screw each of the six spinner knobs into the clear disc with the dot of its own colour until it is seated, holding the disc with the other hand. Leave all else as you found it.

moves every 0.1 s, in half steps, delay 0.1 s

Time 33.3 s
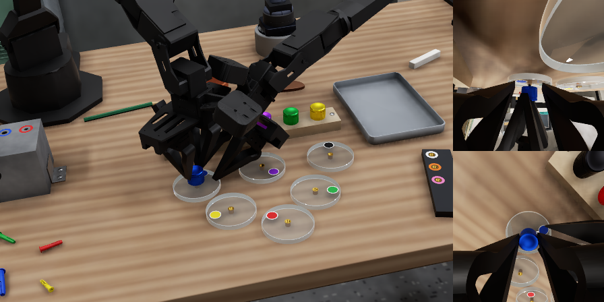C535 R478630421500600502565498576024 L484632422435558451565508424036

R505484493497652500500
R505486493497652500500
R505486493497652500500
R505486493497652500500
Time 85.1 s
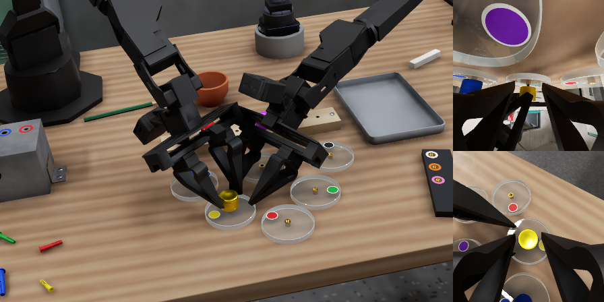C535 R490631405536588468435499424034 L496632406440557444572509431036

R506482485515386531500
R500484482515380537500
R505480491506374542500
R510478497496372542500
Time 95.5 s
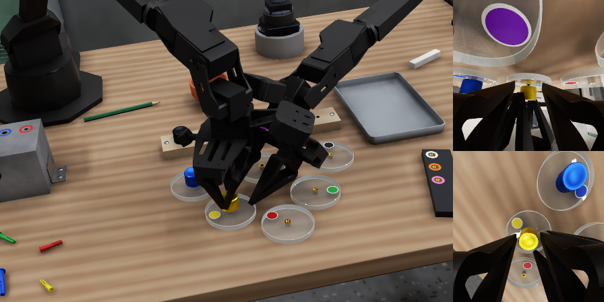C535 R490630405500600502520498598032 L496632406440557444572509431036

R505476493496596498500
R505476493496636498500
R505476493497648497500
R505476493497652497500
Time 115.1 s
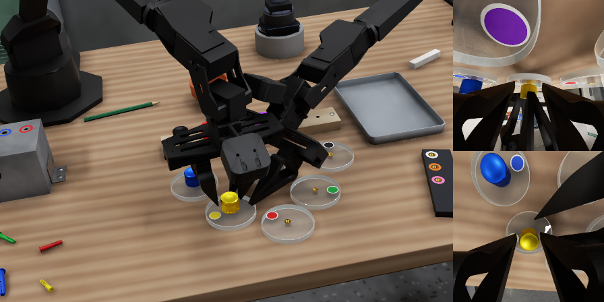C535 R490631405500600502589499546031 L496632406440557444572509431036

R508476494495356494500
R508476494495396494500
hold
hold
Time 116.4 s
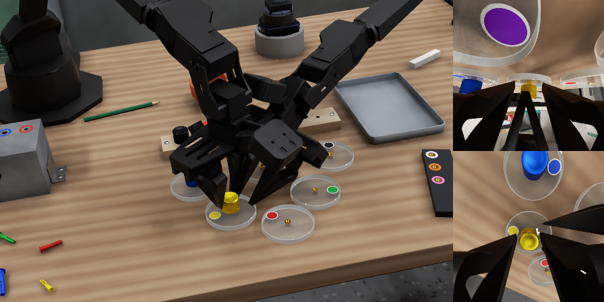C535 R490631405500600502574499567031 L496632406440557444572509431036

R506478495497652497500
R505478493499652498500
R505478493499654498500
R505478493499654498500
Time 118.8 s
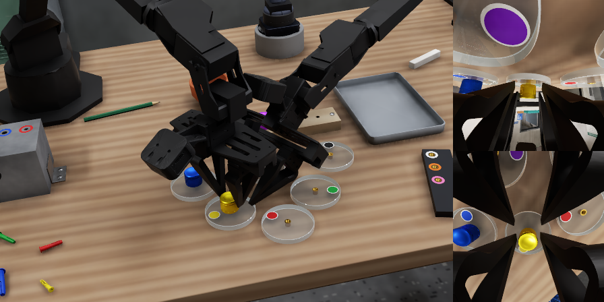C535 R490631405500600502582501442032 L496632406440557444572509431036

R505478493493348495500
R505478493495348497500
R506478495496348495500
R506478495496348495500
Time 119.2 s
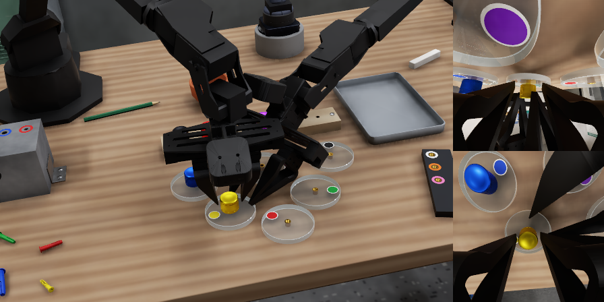C535 R490631405500600502597499526032 L496632406440557444572509431036

R508478494495348494500
R508478494495356494500
R508478494495396494500
R508478494
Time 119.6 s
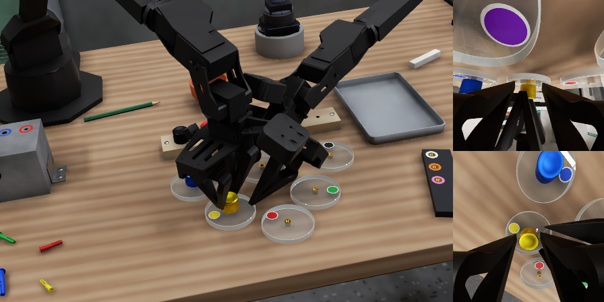C535 R490631405500600502534498594032 L496632406440557444572509431036

hold
R508478494496494495500
hold
hold
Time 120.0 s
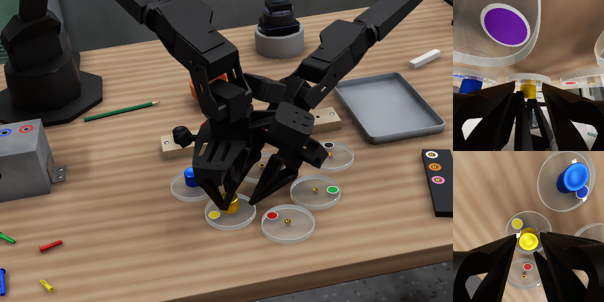C535 R490631405500600502520498598032 L496632406440557444572509431036

R508478494496548495468
R508478494496596498500
R508478494496636498500
R506478492496648498500
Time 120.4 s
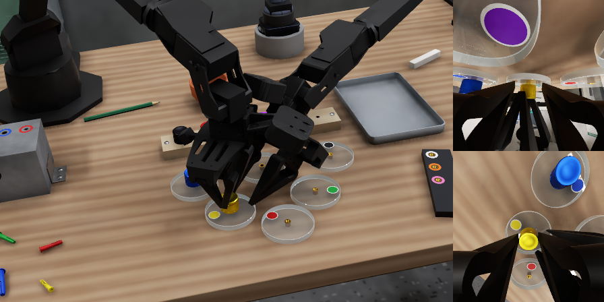C535 R490631405500600502549498587024 L496632406440557444572509431036

R506478492496652498500
R506478492496652498500
R506478492496652498500
R506480492497652497500
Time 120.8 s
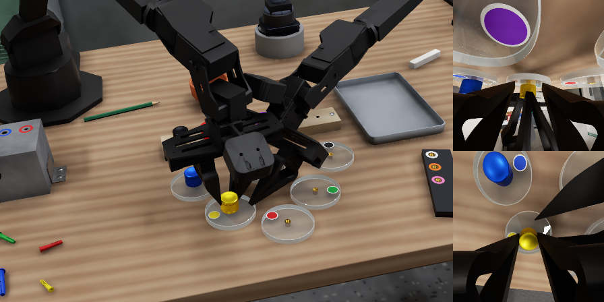C535 R490631405500600502596500529023 L496632406440557444572509431036

R506480492497652497500
R506480492497652497500
R506480492497652497500
R505480493497652497500
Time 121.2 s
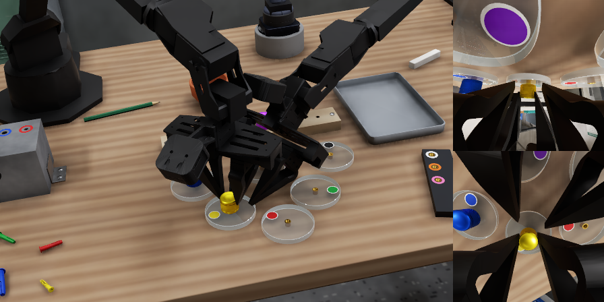C535 R490631405500600502577501437023 L496632406440557444572509431036

R505480493497654497500
R505480493497654497500
R505480493497654497500
R506480495497646497500
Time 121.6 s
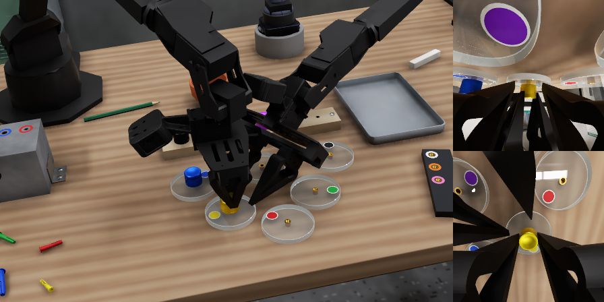C535 R490631405500600502512502401023 L496632406440557444572509431036

R506480495497604497500
R506480495497558497500
hold
hold
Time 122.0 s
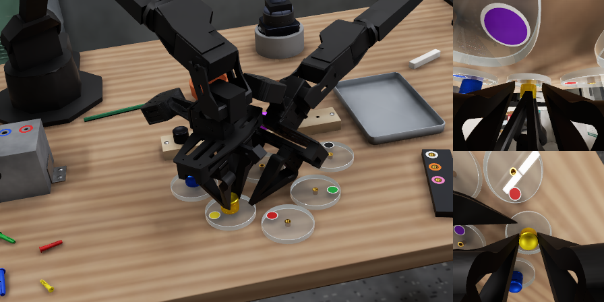C535 R490631405500600502449502414023 L496632406440557444572509431036

R506478495496454495510
R506478495496404495508
R505478493495364494500
R505480493495352494500
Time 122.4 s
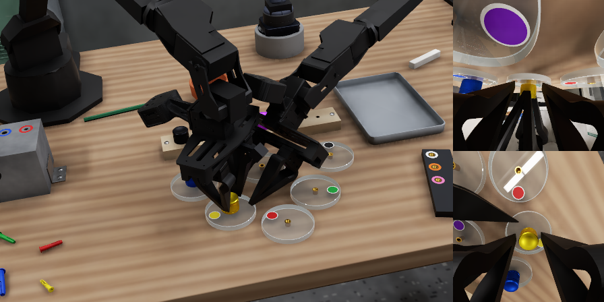C535 R490631405500600502465502406032 L496632406440557444572509431036

R506478492495348494500
R505478493495348494500
R505478493495348494500
R505478493495348494500
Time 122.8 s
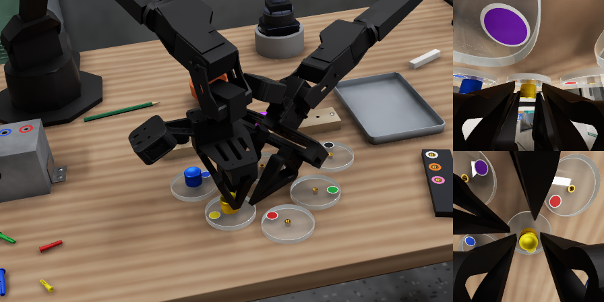C535 R490631405500600502558502419031 L496632406440557444572509431036

R505478493493348495500
R505478493493348495500
R505478493493348495500
R505478493495348497500
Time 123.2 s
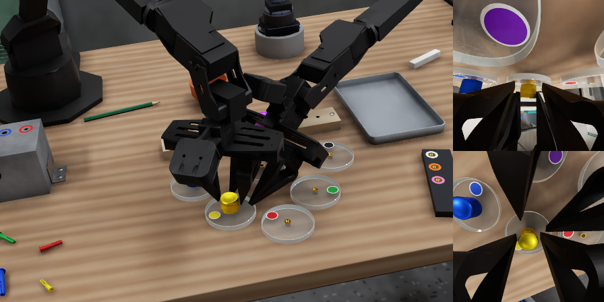C535 R490631405500600502598500482031 L496632406440557444572509431036

R506478495496348495500
R506478495496348495500
R508478494495348494500
R508478494495356494500
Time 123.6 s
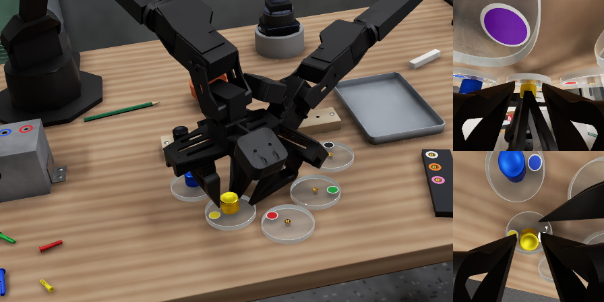C535 R490631405500600502577499564031 L496632406440557444572509431036

R508478494495396494500
R508478494
R508478494496478495500
hold
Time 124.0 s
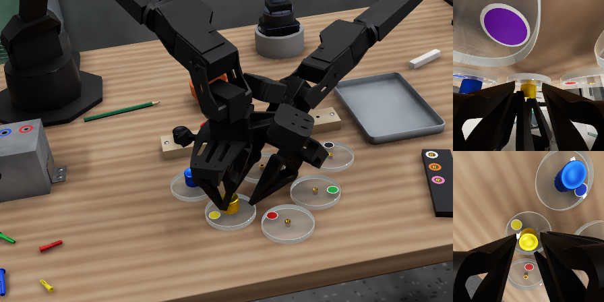C535 R490631405500600502522498598031 L496632406440557444572509431036

hold
R508478494496548495468
R508478494496598498500
R508478494496638498500
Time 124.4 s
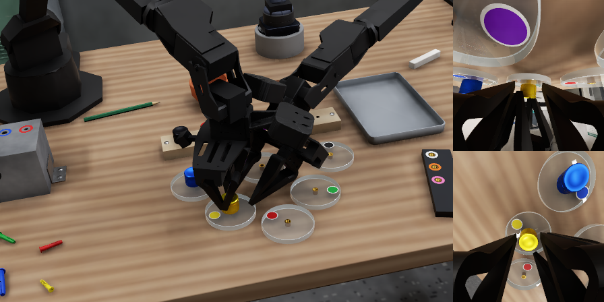C535 R490631405500600502523498597031 L496632406440557444572509431036

R508478494496648498500
R506478492496650498500
R506478492496652498500
R506478492496652498500
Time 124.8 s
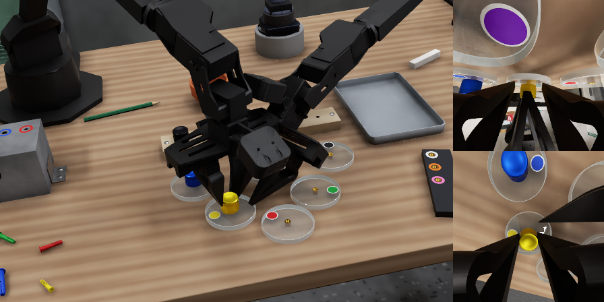C535 R490631405500600502592499540023 L496632406440557444572509431036

R506478492496652498500
R506480492496652498500
R506480492497652497500
R506480492497652497500
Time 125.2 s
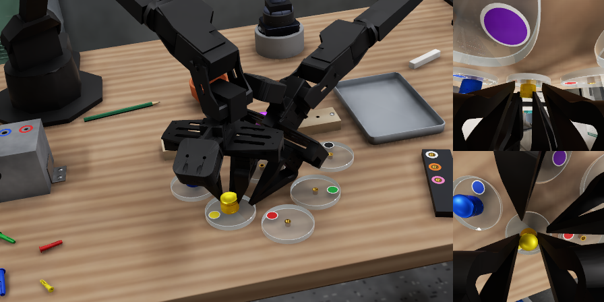C535 R490631405500600502589501455023 L496632406440557444572509431036

R505480493497652497500
R505480493497654497500
R505480493497654497500
R505480493499654498500
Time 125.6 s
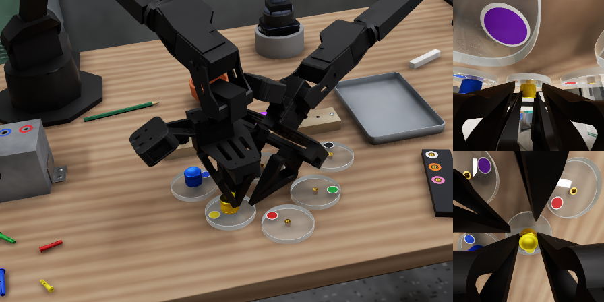C535 R490631405500600502522502403023 L496632406440557444572509431036

R505480493499646498500
R505480493497604497500
R505480493497558497500
hold
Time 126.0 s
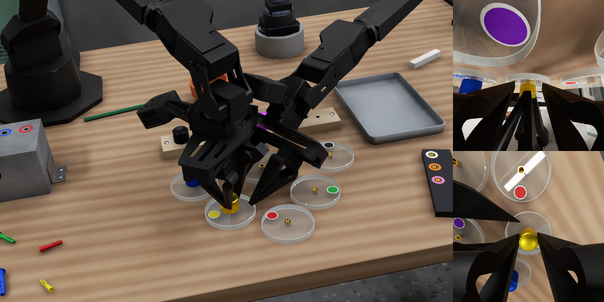C535 R490631405500600502451502413023 L496632406440557444572509431036

hold
R505478493496454495510
R505478493496404495508
R505478493495364494500
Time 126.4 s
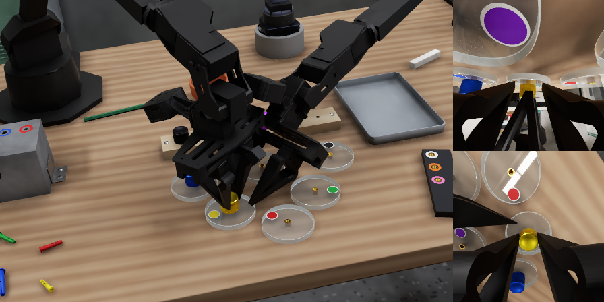C535 R490631405500600502457502410031 L496632406440557444572509431036

R506478492495352494500
R506478492495350494500
R506478492495348494500
R506478492495348494500
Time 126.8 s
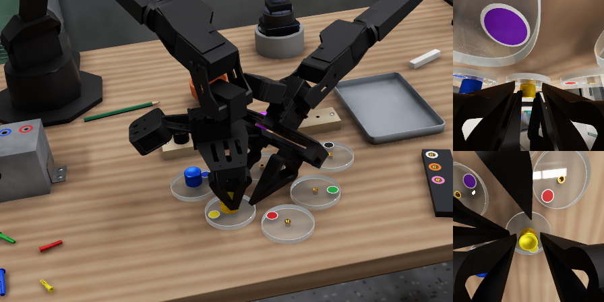C535 R490631405500600502529502404031 L496632406440557444572509431036

R505478491495348494500
R505478491495348494500
R506476492495348494500
R506476492495348494500
